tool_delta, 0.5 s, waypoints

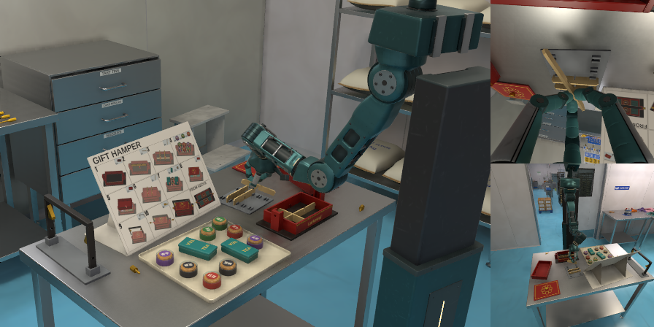R 59 846 1807, -26 87 42, -92 -9 -38, 0, tips 0 -6 151, 10 6 152, -5 3 151. Base. Camera 936, 2 40 92, 100 -4 0

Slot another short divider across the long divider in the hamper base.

R498487488489483572528t500524484i469482475m528483474
